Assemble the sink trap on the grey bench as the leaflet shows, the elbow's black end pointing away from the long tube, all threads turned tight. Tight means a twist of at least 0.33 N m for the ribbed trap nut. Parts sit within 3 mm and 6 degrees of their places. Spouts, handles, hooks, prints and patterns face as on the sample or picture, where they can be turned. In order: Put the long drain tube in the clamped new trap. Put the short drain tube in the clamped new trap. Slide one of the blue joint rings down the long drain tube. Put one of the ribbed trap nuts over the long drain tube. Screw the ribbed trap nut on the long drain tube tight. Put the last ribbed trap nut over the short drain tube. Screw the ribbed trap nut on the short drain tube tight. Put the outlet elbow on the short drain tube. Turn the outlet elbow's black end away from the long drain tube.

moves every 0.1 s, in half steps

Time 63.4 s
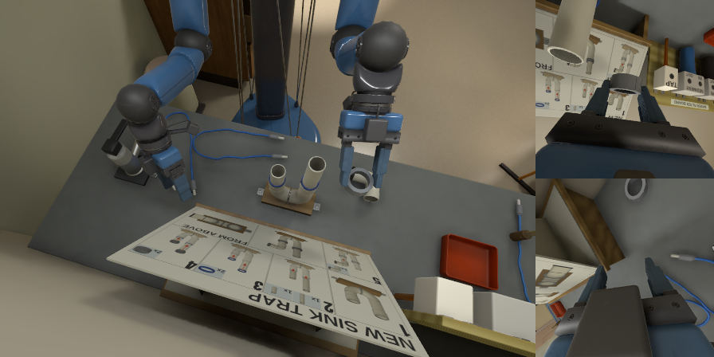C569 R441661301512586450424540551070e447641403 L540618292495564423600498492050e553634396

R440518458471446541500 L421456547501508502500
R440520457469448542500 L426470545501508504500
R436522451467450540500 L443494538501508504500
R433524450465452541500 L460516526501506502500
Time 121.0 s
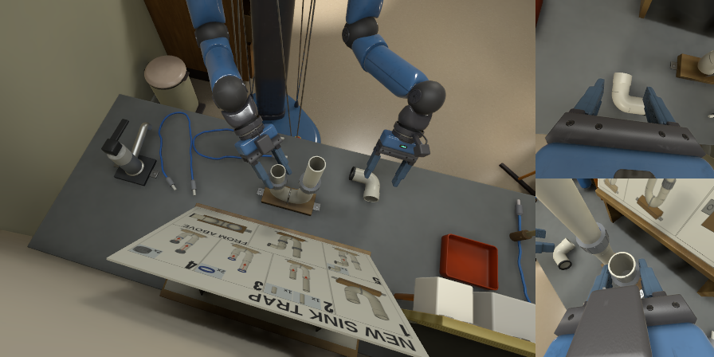C569 R506657308543564436417499444049e459646418 L577674314478581446405494529069e567645421

R494500500501574497500
R494500500499576498500
R492502502499576498500
R492502502501574497500
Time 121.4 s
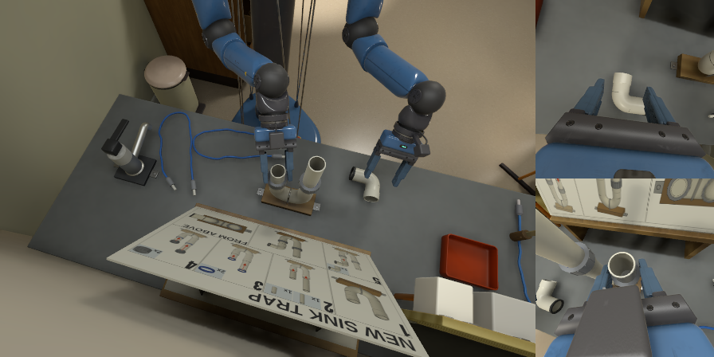C569 R505657308507564423400499491049e465645418 L577674314478581446405494529069e567645421

R492502502501570497500
R495500504499554498500
R495500504499534498510
R497500503499516498500
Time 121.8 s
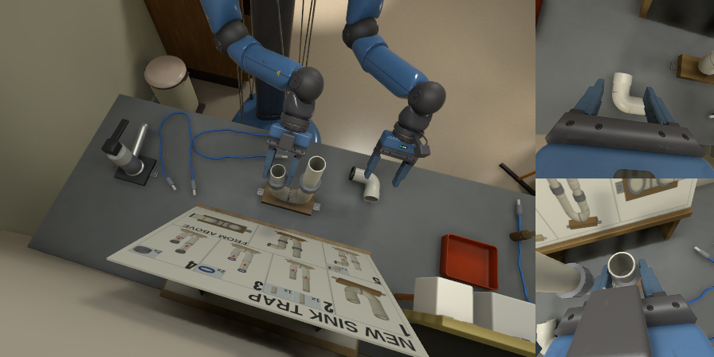C569 R504657308471564429407499537049e474642411 L577674314478581446405494529069e567645421

hold
hold
hold
hold
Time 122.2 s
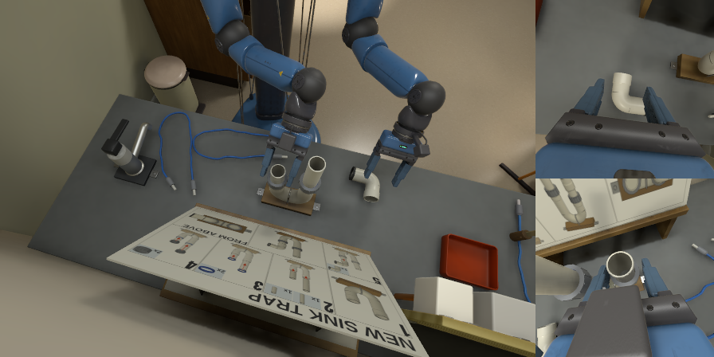C569 R504658308469564429408499539059e474641410 L577674314478581446405494529069e567645421

R500498500
hold
hold
hold
R500500500500490500500
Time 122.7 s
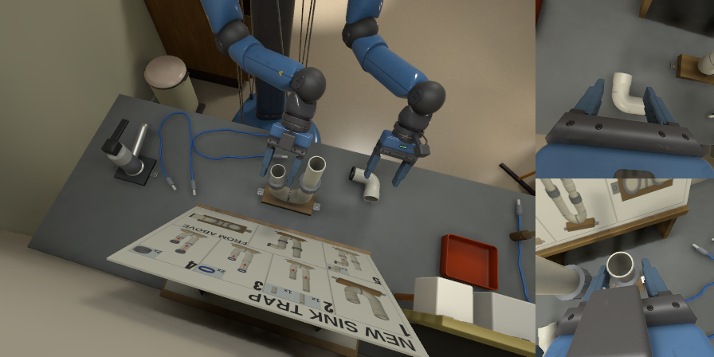C569 R504657308470564429408500538059e474641410 L577674314478581446405494529069e567645421

R502500499500474500500
R502500499500454500500
R504500499500436500500
R504498501500428500500
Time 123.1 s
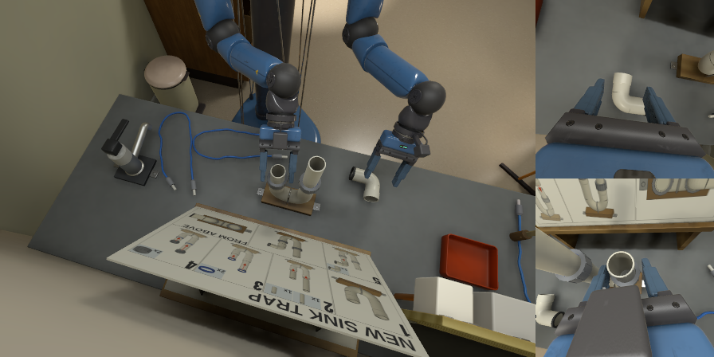C569 R504658308494564424400499507059e467645416 L577674314478581446405494529069e567645421

R505498503497426499500
R505500503497424499500
R507500502500424500500
R507498502500424500500
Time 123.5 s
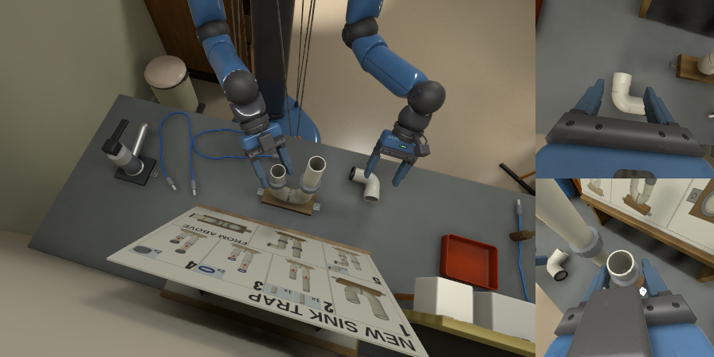C569 R505657308541564435416500446059e459646419 L577674314478581446405494529069e567645421

R507498502500424500500
R506500504500424500500
R504498507500424500500
R504498507500424500500
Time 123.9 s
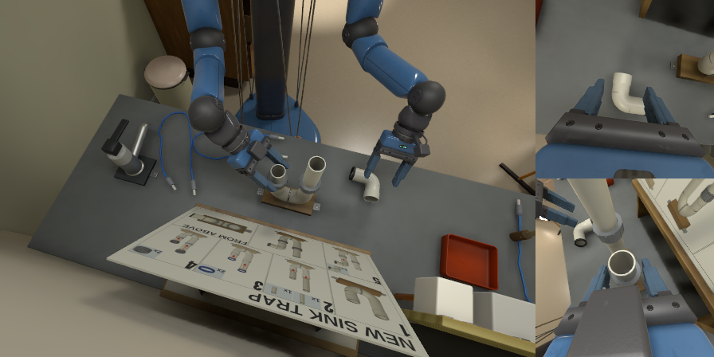C569 R506657309570564468458500409059e457643407 L577674314478581446405494529069e567645421

R504498505500424500500
R502500506500424500500
R500500506498424501500
R500500506498426501500
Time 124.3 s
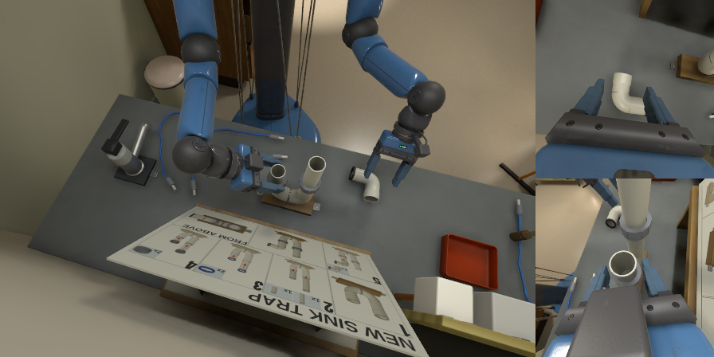C569 R506658310576563511515499401059e456632386 L577674314478581446405494529069e567645421

R498498507501432502484
R497498505501448502500
R499500504500466500500
R500502506500482500500
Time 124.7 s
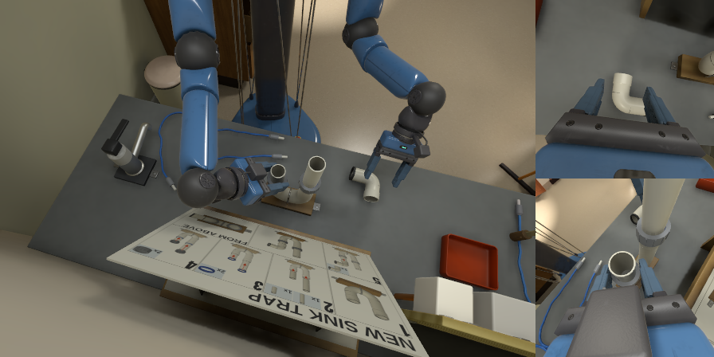C569 R506657311568563537548499412050e459617369 L577674314478581446405494529069e567645421

R500502506501496502500
R499502504501512502500
R501502504500528500492
R501502502501548502500
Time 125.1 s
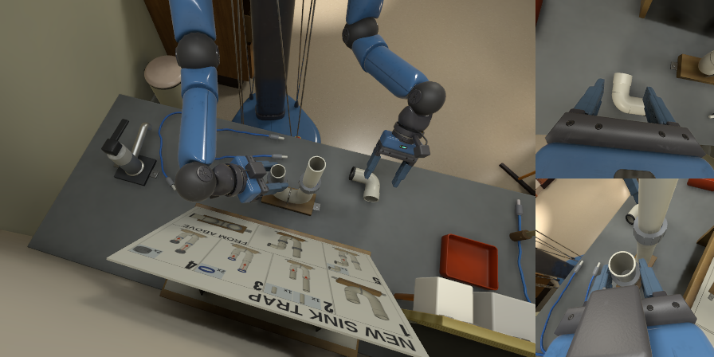C569 R506657310571564530540499408050e458621372 L577674314478581446405494529069e567645421

R502502499500564500500
R502502499500572500500
R502502499502576499500
R499502498502576499500
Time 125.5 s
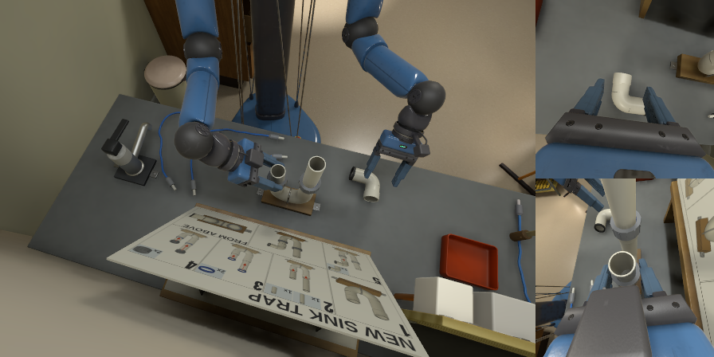C569 R506657309576564486482499402050e456636393 L577674314478581446405494529069e567645421

R499502498502576499500
R499502498501576497500
R497502499501576497500
R497502497502576499500
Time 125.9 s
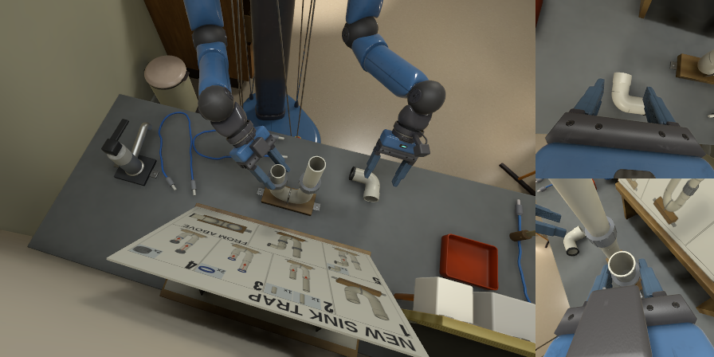C569 R506657309556564447432499427050e458644412 L577674315478581446405494529069e567645421

R495502497502576499500
R495502497499576498500
R496502499499576498500
R496502499499576498500
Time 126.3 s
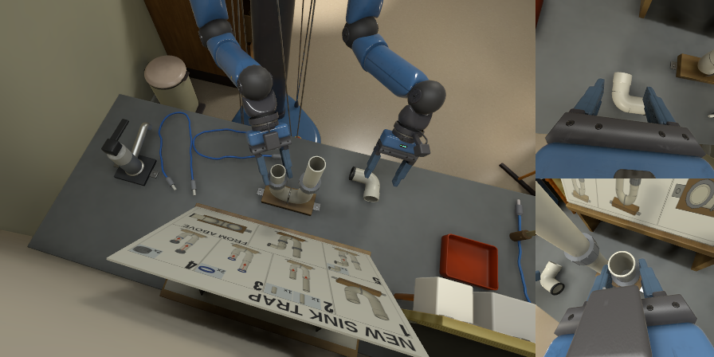C569 R505657308518564425403499476050e461646420 L577674315478581446405494529069e567645421

R494504500499576498500
R494504500499574498500
R494502500499568498500
R494502502499554498500
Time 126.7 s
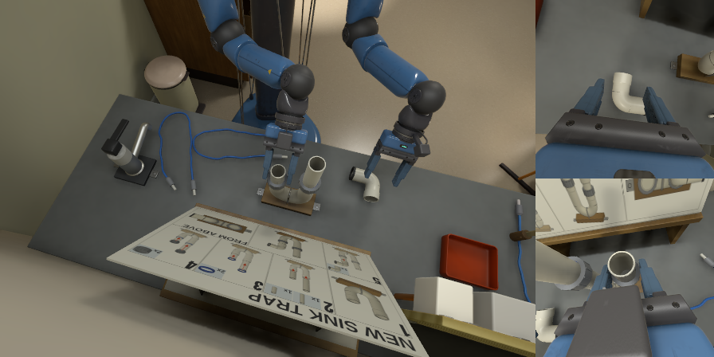C569 R504657308477564426404499529050e470643413 L577674314478581446405494529069e567645421

R494502502499536498510
R496502501499518498500
hold
hold
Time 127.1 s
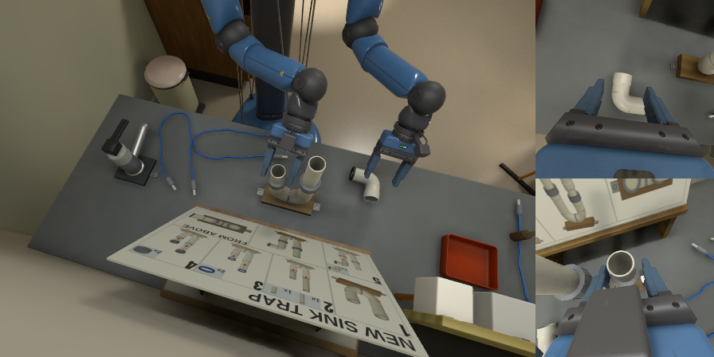C569 R504658308469564430408499540060e475641410 L577674314478581446405494529069e567645421

hold
R500498500
hold
hold
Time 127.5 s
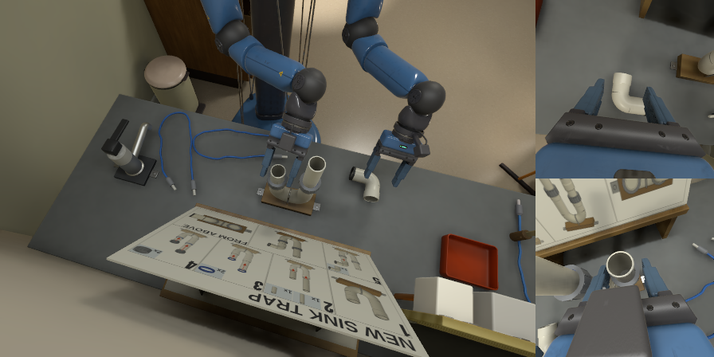C569 R504658308469564430408500540060e474641410 L577674314478581446405494529069e567645421

R500498500498488501500
R500500500500472500500
R502502499500454500500
R504500499500438500500
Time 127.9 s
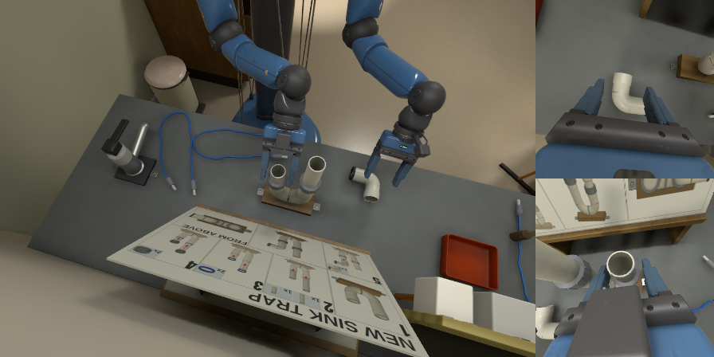C569 R504658308484564425402500520060e469644414 L577674314478581446405494529069e567645421

R504498501500428500500
R505498503499426498500
R505500503498424501500
R507500502498424501500
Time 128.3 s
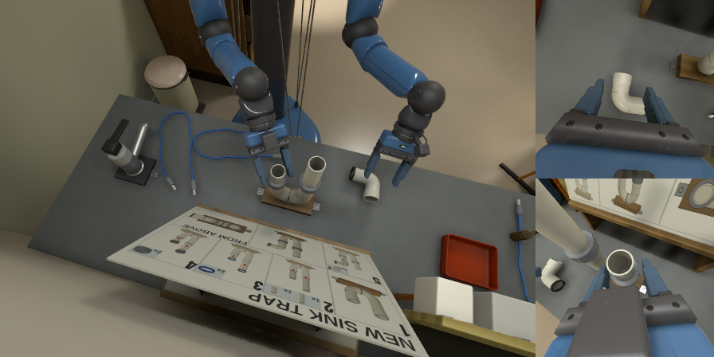C569 R505658308531564430409499459060e460646420 L577674314478581446405494529069e567645421

R507500502500424500500
R506498504500424500500
R506498504500424500500
R506498504500424500500
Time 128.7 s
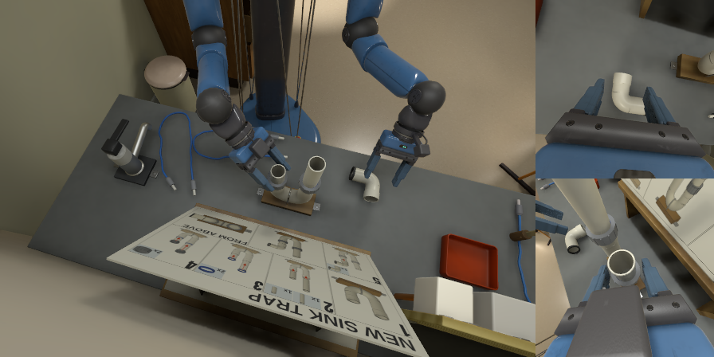C569 R506658309564564458446500416060e457644411 L577674314478581446405494529069e567645421

R504498505500424500500
R502500508500424500500
R502500508500424500500
R502498506500424500500
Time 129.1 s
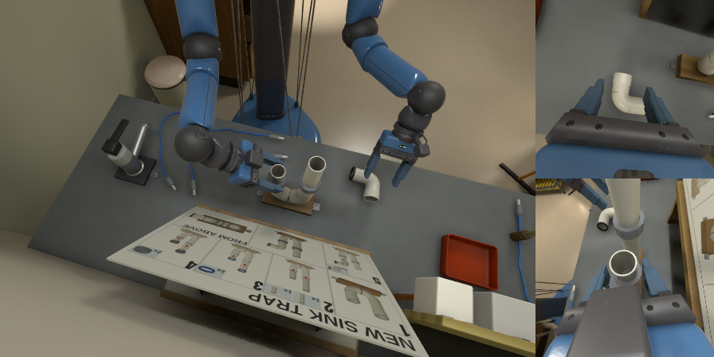C569 R507658310577564500501500400060e456636392 L577674314478581446405494529069e567645421

R499498504500426500500
R497500505500432500483
R498500507500448500500
R499500504499466503500
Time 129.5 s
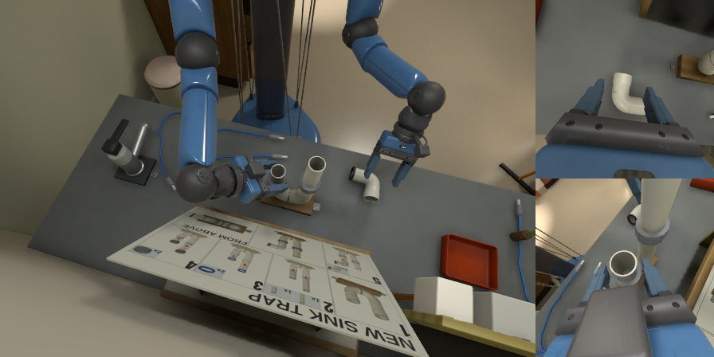C569 R506658311571563532542499409060e458620372 L577674314478581446405494529069e567645421

R499500504499484503500
R501500502
R499500504502510499500
R499502503500526500500
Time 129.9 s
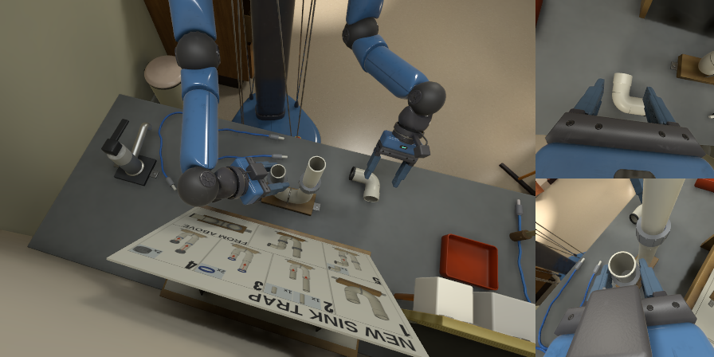C569 R507658311570564533543499410050e459618370 L577674314478581446405494529069e567645421

R500502500501546502491
R500502500502564499500
R499502498502572499500
R499502498502574499500
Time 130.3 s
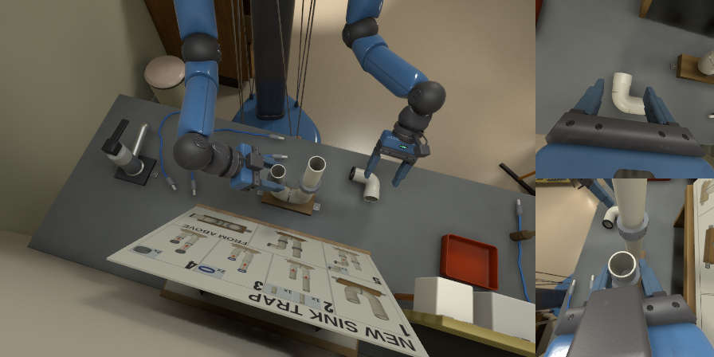C569 R507658310577564497497499400050e456633387 L577674314478581446405494529069e567645421

R497502499502576499500
R497502499502576499500
R497502499502576499500
R496502499502576499500
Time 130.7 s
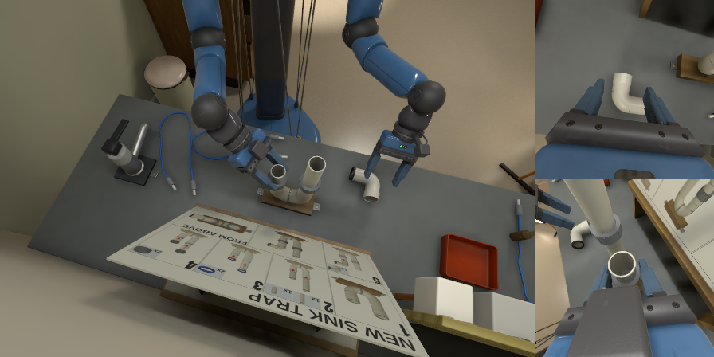C569 R506658309563564455442499418050e457643408 L577674314478581446405494529069e567645421

R496502499502576499500
R496502499502576499500
R494502500501574497500
R494502500501574497500
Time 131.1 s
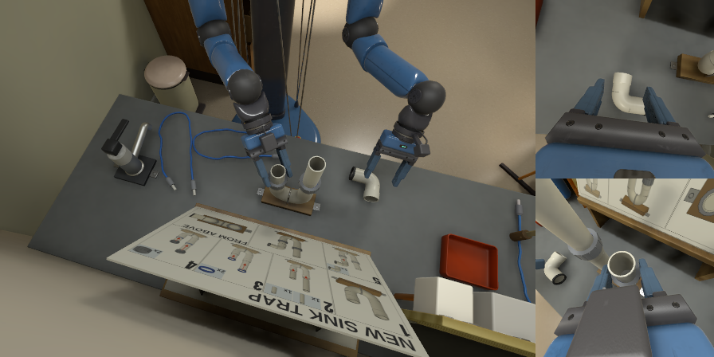C569 R506658308533564430410499456050e460646420 L577674314478581446405494529069e567645421

R494502500501576497500
R494502502501574497500
R492502502501572497500
R492502502501570497500
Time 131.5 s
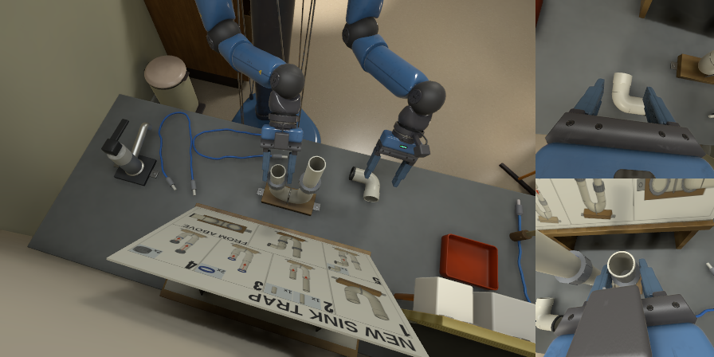C569 R504658308486564424402499517050e467644416 L577674314478581446405494529069e567645421

R495502504499554498500
R495500504499536498510
R497500503499518498500
hold
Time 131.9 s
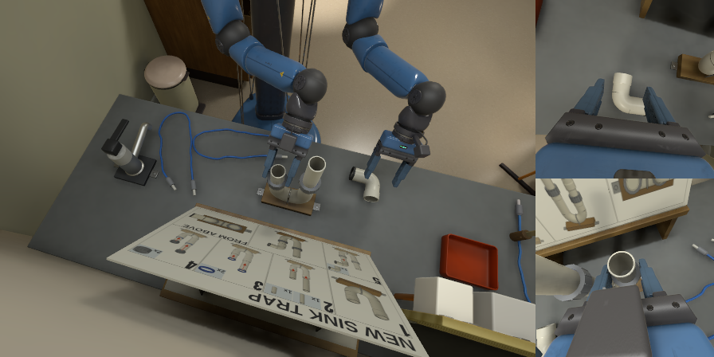C569 R504658308469564429408499540050e474641410 L577674314478581446405494529069e567645421

hold
hold
hold
hold
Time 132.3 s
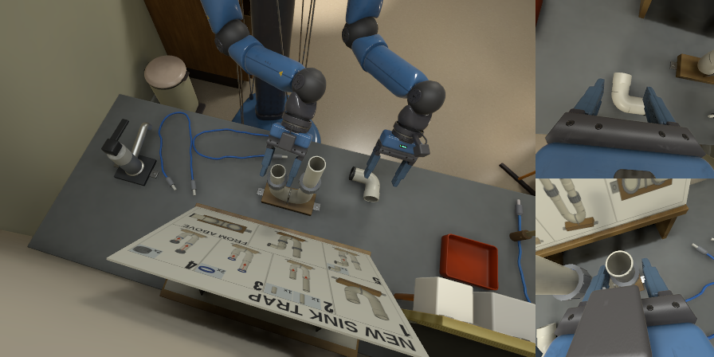C569 R504658308469564429408500540060e474641410 L577674314478581446405494529069e567645421

hold
hold
R500500500500488500500
R502500499500474500500
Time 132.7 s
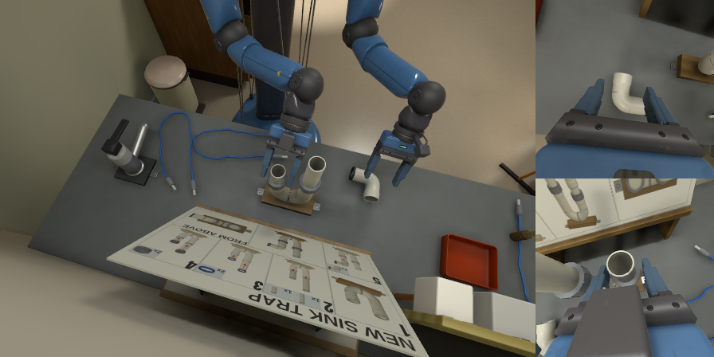C569 R504658308474564428406499534060e473642411 L577674314478581446405494529069e567645421

R502500499500454500500
R504500499500436500500
R504500501500428500500
R505498503499426498500
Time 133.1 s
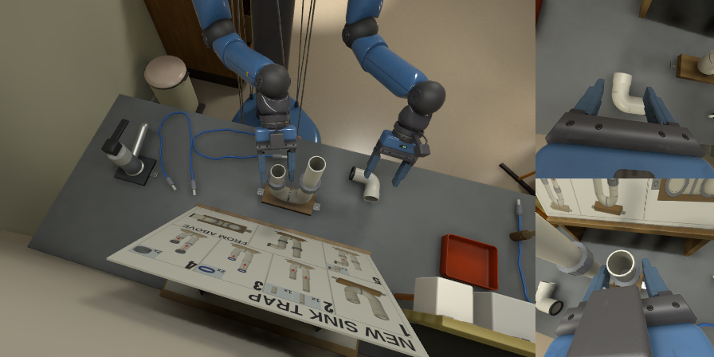C569 R505658308510564424401500486060e464645419 L577674314478581446405494529069e567645421

R505498503499426498500
R505500503498424501500
R507500502498424501500
R507500502500424500500
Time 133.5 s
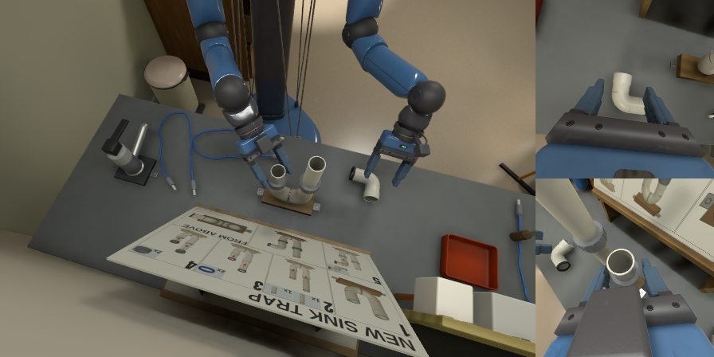C569 R506658308550564441424500435060e458646418 L577674314478581446405494529069e567645421

R506498504500422500500
R504498507500422500500
R504498507500424500500
R504498505500424500500
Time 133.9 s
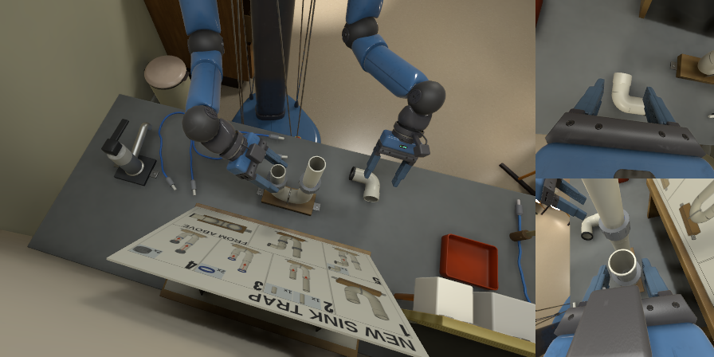C569 R506658310574564478472500404060e456641402 L577674314478581446405494529069e567645421

R502498506500424500500
R500500506500426500500
R500500506500428500500
R499500504499432503483
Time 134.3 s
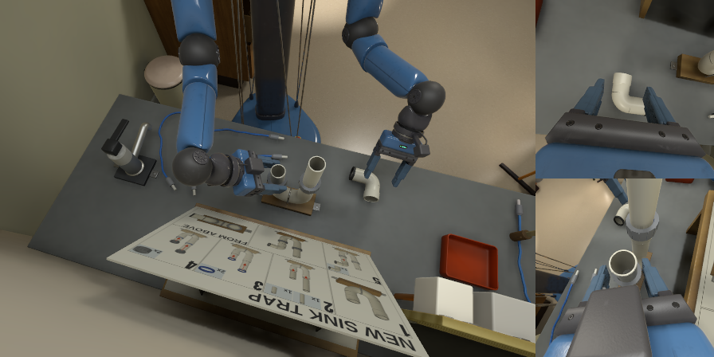C569 R506658311575563521528499404060e457628380 L577674314478581446405494529069e567645421

R499498504499446503500
R497500505500466500500
R499500504500484500500
hold
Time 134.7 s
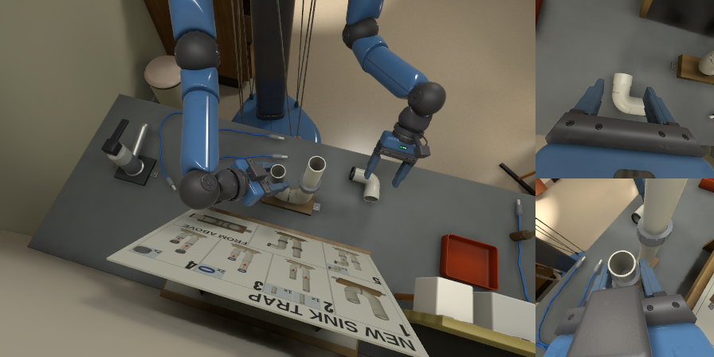C569 R506658311568564537549499413050e459617369 L577674314478581446405494529069e567645421

R499500504501512502500
R501502504501526502492
R501502502500546500500
R500502500500564500500
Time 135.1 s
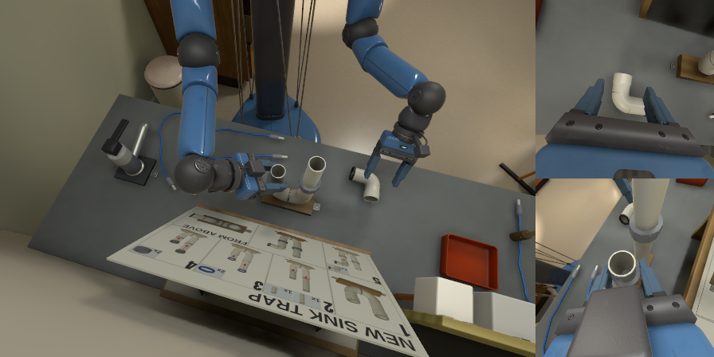C569 R507658310575564518525499403050e457625376 L577674314478581446405494529069e567645421

R500502500502574499500
R500502500502576499500
R499502498502576499500
R499502498502576499500
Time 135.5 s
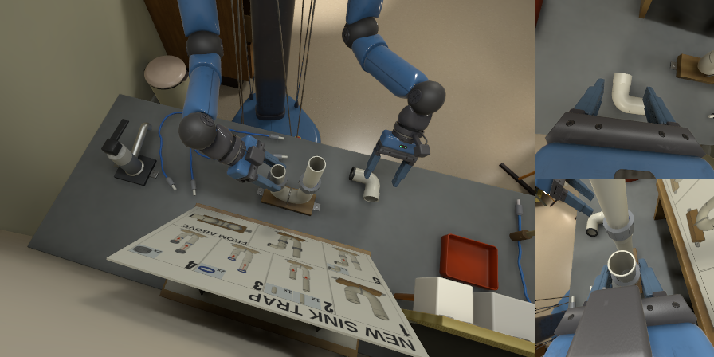C569 R506658309573564475468499405050e456639398 L577674314478581446405494529069e567645421

R497502499502576499500
R497502499502576499500
R497502499502576499500
R496502499499576498500
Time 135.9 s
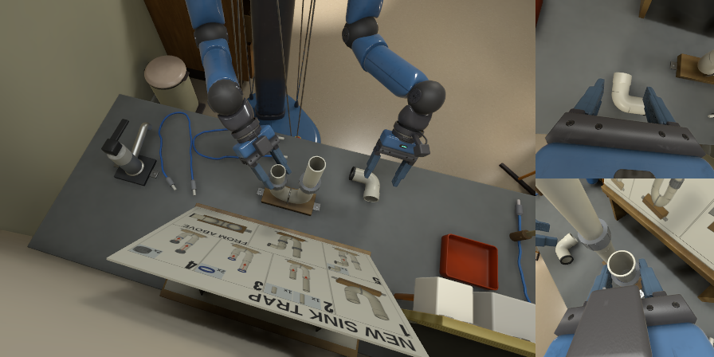C569 R506658308551564443426499432050e458645415 L577674315478581446405494529069e567645421

R496502499499576498500
R494502500501574497500
R494502500501574497500
R494502500499576498500
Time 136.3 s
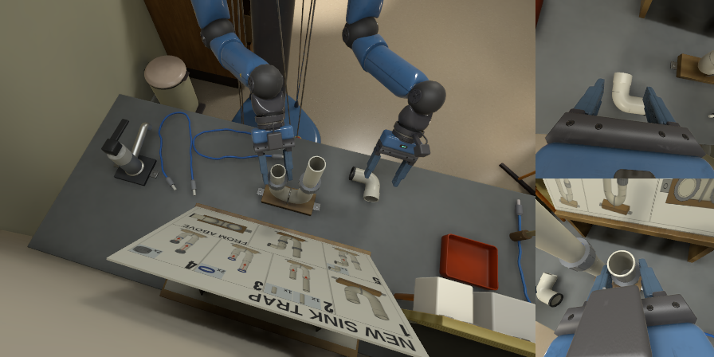C569 R505658308512564424401499483050e462646419 L577674314478581446405494529069e567645421

R494502500499574498500
R494502502501568497500
R494502502499554498500
R496500501499536498510
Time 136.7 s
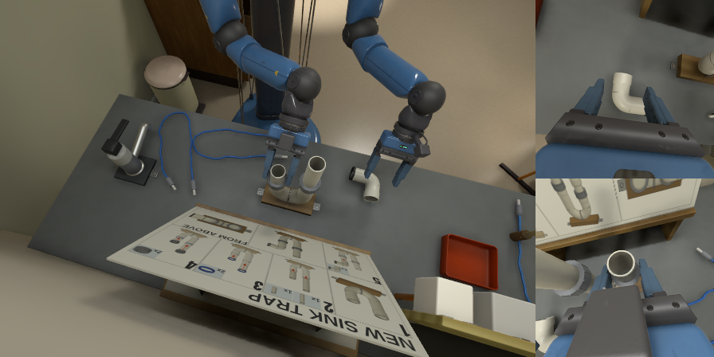C569 R504658308472564428407499535050e472642412 L577674314478581446405494529069e567645421

R496500501499518498500
hold
hold
hold
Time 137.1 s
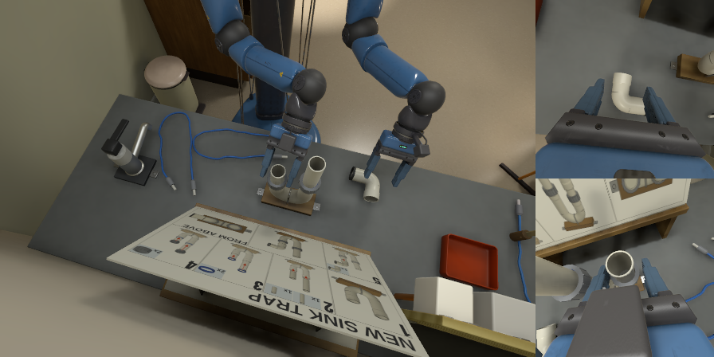C569 R503658308469564430408500540060e474641410 L576674314478581446405494529069e567645421

hold
hold
hold
R500500500500488500500
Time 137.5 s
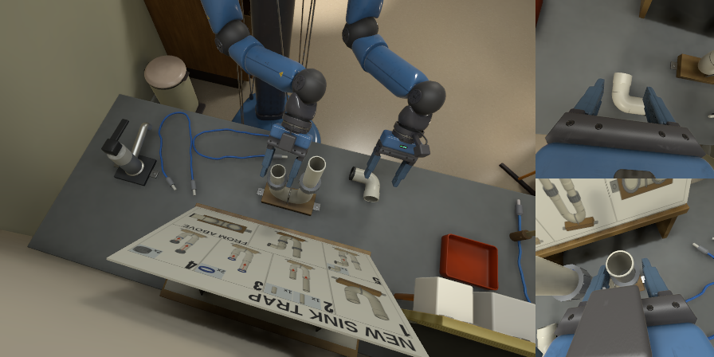C569 R504658308470564429408500539060e474641410 L577674314478581446405494529069e567645421

R502500499500472500500
R502500499500454500500
R504500501500438500500
R504500501500428500500
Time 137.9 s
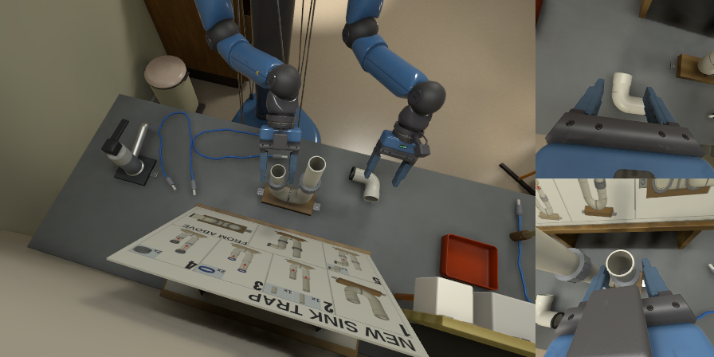C569 R505659308499564423400500501060e466645417 L577674314478581446405494529069e567645421

R504498501500424500500
R504498501498424501500
R507500502497424499500
R508500504500424500500
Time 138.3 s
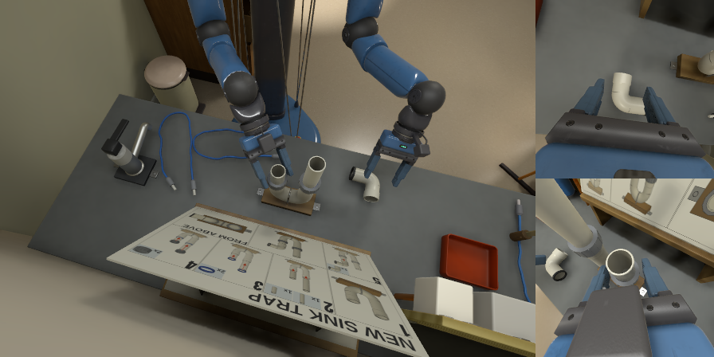C569 R505658308537564432412500452060e459646420 L577674314478581446405494529069e567645421

R506498504500424500500
R506498504500424500500
R506500504500424500500
R504498507500424500500
